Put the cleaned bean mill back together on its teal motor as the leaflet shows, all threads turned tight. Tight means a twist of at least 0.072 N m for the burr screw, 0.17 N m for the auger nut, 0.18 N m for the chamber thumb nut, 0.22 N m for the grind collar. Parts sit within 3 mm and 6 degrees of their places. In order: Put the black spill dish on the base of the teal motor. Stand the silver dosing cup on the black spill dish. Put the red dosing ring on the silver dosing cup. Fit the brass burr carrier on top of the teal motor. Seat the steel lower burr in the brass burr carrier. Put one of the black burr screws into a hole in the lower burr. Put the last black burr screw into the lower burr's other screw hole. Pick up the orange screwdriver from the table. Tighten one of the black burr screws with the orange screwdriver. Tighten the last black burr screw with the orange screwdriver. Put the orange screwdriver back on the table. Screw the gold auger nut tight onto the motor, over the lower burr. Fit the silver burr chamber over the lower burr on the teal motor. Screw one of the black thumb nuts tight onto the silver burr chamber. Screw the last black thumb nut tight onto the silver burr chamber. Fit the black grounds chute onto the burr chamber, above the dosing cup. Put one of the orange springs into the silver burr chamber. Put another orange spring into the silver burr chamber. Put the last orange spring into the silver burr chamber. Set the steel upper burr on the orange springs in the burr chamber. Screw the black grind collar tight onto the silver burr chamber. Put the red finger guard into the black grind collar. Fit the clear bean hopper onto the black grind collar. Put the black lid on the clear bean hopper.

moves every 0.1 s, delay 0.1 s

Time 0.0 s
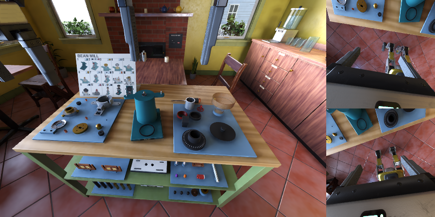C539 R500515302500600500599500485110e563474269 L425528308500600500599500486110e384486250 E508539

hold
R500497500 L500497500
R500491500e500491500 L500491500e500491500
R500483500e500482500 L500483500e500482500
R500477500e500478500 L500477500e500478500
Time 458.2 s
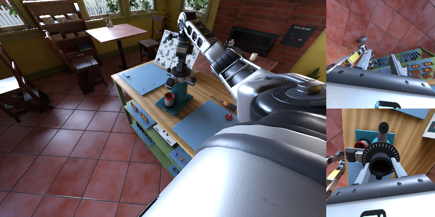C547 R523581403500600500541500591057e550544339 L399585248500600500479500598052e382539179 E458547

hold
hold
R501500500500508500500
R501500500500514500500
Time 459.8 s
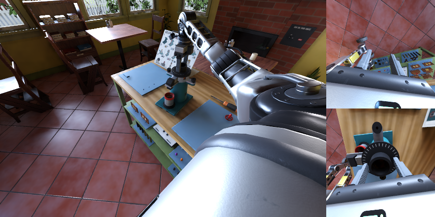C547 R524576403500600500554500584071e550544339 L399585248500600500479500598052e382539178 E458547

R514468491500501500500
R530478482500502500500
R545495475500504500500e557499482
R553509469500505500493e573488472
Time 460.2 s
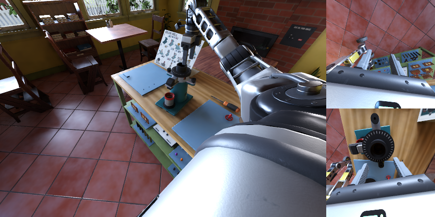C547 R538570394500600501557499582071e564542335 L399585248500600500479500598052e382539178 E458547

R553518467499505500500e574473463
R551523467499504500500
R549526468499504501493
R548526468499504501500
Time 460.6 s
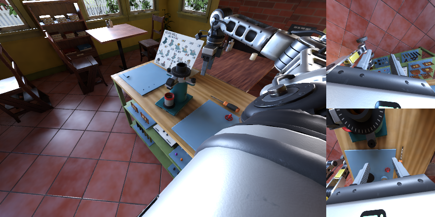C547 R557579382501600500562499579057e591523318 L399585248500600500479500598052e382539178 E458547

R550526468500505501493
R552528468500506501500
R548536472500506500493e509484480
R540546476500505500500
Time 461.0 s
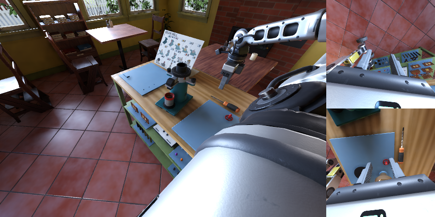C547 R581595368500600501569500573043e597506306 L399585248500600500479500598052e382539179 E458547

R533554479499504500493
R532555481499504499500
R527548483500504499494
R521538486500503500500
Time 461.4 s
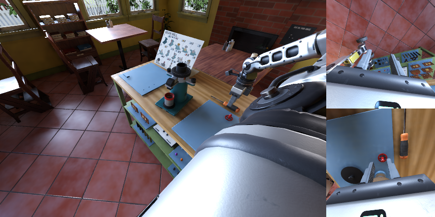C547 R592615360500600500573500569030e597510308 L399585248500600500479500598052e382539178 E458547

R513522492500502500500
hold
R501500500
hold
R500501500
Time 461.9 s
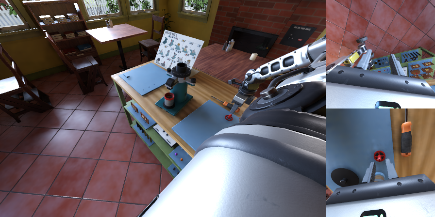C547 R596621358500600500574500567030e597513309 L399585248500600500479500598052e382539179 E458547

R499507498
R498515497
R498522498
R499524499
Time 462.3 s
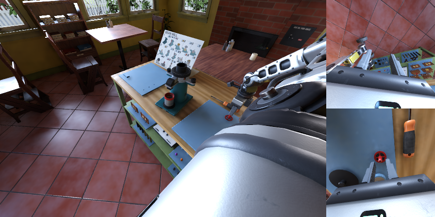C547 R595628357500600500574500568030e596516311 L399585248500600500479500598052e382539178 E458547

R499517500
R500507500500500500477
hold
hold
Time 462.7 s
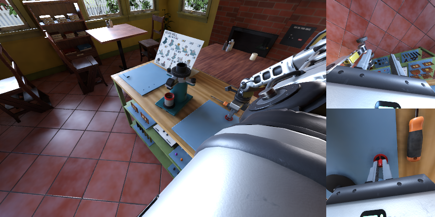C547 R595631357500600500574500568012e595519313 L399585248500600500479500598052e382539179 E458547

hold
R500500500
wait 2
R500494500
R498485501
R492473505
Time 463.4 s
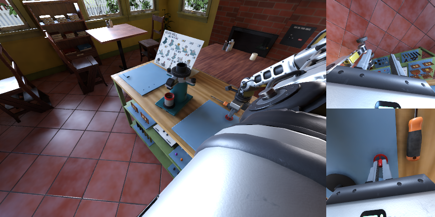C547 R595628357500600500574500568011e596517312 L399585248500600500479500598052e382539178 E458547

R484465510500499500500
R473460517500498500500e503488492
R465459522500497500500
R462458524500497500500
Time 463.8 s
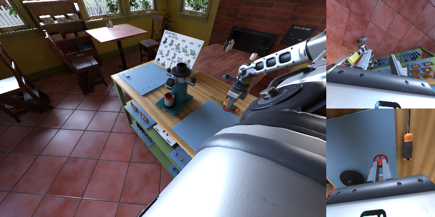C547 R584611364500600500572500570011e597511309 L399585248500600500479500598052e382539179 E458547

R462459524500497500500
R462459524500497500500
R462459524500497500500
R462459524500497501500
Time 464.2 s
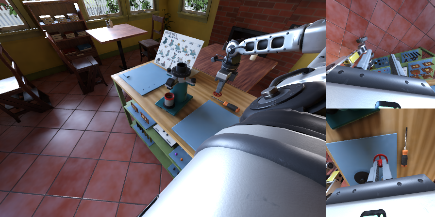C547 R565590376500600500568500573011e595514312 L399585248500600500479500598052e382539179 E458547

R462459524500497501500
R462459525500496500500
R462460525500496500500
R461462525500497500500e453542536
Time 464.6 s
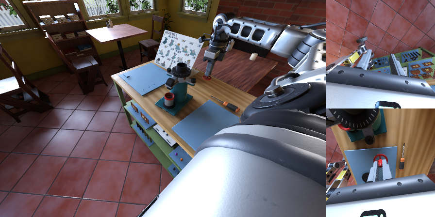C547 R551574386500600500564500576011e586531323 L399585248500600500479500598052e382539179 E458547

R458465526500497500500e443523536
R453479528500496499500e439508532
R451495529500497499500
R458505526501497499500
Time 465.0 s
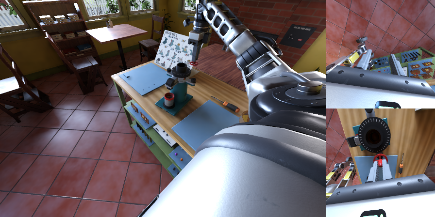C547 R530565399500600499561501579011e561537337 L399585248500600500479500598052e382539178 E458547

R468509520
R483507512501498500500
R494503505
hold
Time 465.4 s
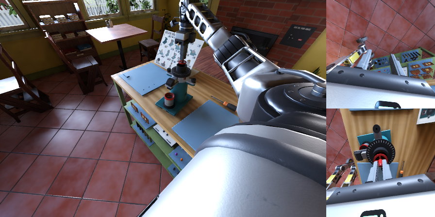C547 R524567403500600500560500580011e550535340 L399585248500600500479500598052e382539179 E458547

hold
R499505500
R499510500
R500511501
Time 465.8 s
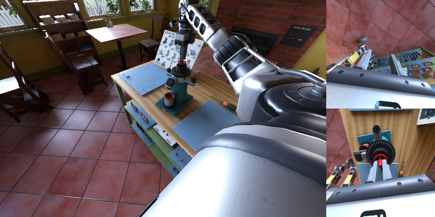C547 R523570403500600500559500580011e550537340 L399585248500600500479500598052e382539179 E458547

R500510501
hold
hold
R500501500
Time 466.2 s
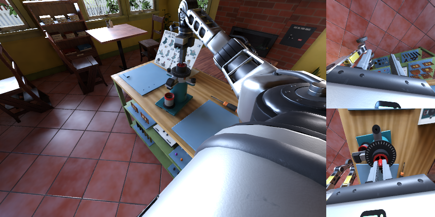C547 R523572403500600500559500580011e551538340 L399585248500600500479500598052e382539178 E458547

hold
R500502500
R500509500
R500516500
R500512500
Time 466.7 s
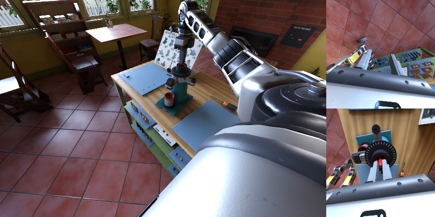C547 R523575403500600500559500580011e551539339 L399585248500600500479500598052e382539179 E458547

R500505500500500500510
R500501500500500500506
R500500500
hold
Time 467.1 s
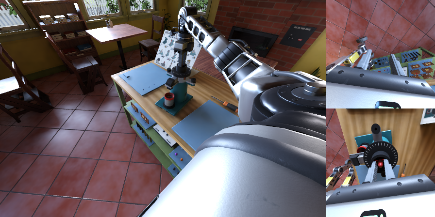C547 R523577403500600500559500580017e552540339 L399585248500600500479500598052e382539178 E458547

hold
hold
R500487500
R502475498
R511473488
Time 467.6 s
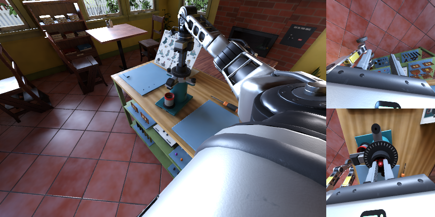C547 R524572403500600500559500580017e551538339 L399585248500600500479500598052e382539178 E458547

R523480477
R535494465
R541507458500500500509
R541514458
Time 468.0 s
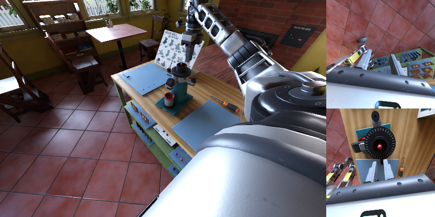C547 R537568389500600501559499580026e573538331 L399585248500600500479500598052e382539178 E458547

R537517460
R535519461499499500500e549439457
R536521460e534434457
R538523458e523442456
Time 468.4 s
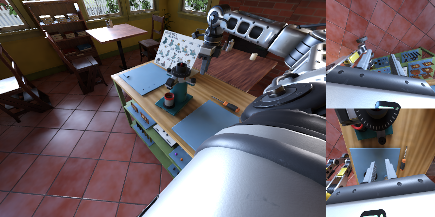C547 R551575374501600501558498581026e594516313 L399585248500600500479500598052e382539179 E458547

R541524456e517454456
R543524455499501501500
R542523456
R542524456
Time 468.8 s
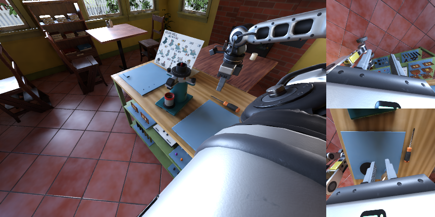C547 R569585355500600500559499581026e600499295 L399585248500600500479500598052e382539179 E458547

R542524456e506486467
R542524456e506491468
R542524456e505494471
R538522459e504497475
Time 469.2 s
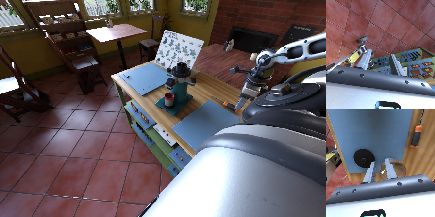C547 R587596336500600500559500581026e602494281 L399585248500600500479500598052e382539179 E458547

R532518466
R523513476
R511506489
hold
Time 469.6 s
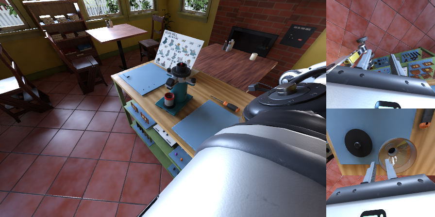C547 R599603323500600500559500581026e603494275 L399585248500600500479500598052e382539179 E458547

R500500500
hold
R499502499
R498507497
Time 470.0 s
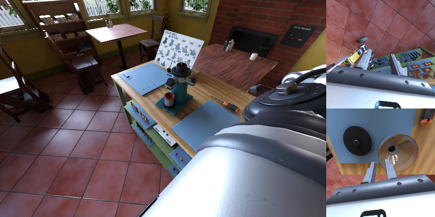C547 R599603323500600500559500581026e603494276 L399585248500600500479500598052e382539179 E458547

R497513496
R498516498
R500517500
R501516500
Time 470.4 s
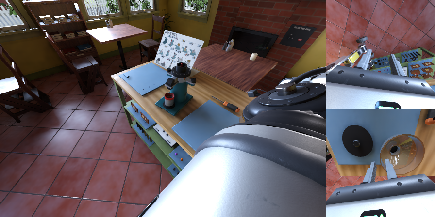C547 R598610322500600500559500581026e604497280 L399585248500600500479500598052e382539179 E458547

R500513500
R500507500
R500502500500500500474
hold
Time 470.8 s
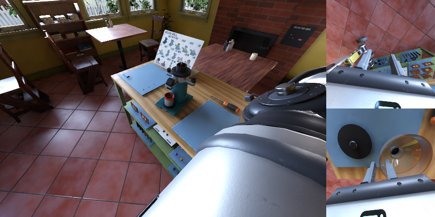C547 R599614322500600500559500581025e604498283 L399585248500600500479500598052e382539179 E458547

hold
hold
hold
hold
R500486500e500494488
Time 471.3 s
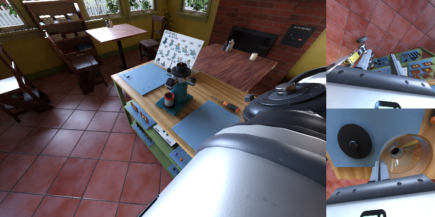C547 R598613321500600500559500581003e604498282 L399585248500600500479500598052e382539178 E458547

R499472501500498500500e499488479
R496467504500488500500e497487480
R491469509500476500500e497491485
R487472514500461500500e499496490
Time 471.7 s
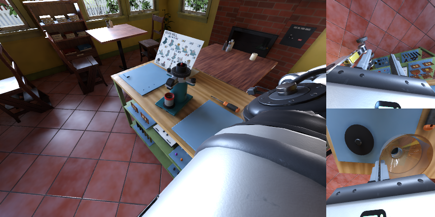C547 R597601324500600500543500590003e603493275 L399585248500600500479500598052e382539179 E458547

R484475518500450500500e502502495
R483477519501446500500e502504499
R482477520501445500500e503506501
R481476520500444500500e503508504
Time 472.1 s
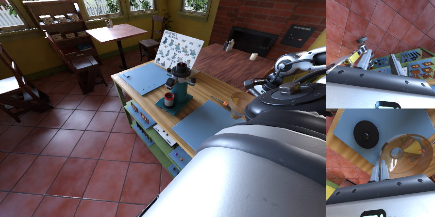C547 R588589333500600500456500590003e604495274 L399585248500600500479500598052e382539179 E458547

R482476520500444500500e503508507
R482476520500445500500e503509508
R482476520501445500500e503510510
R481476519500444501500e502510513
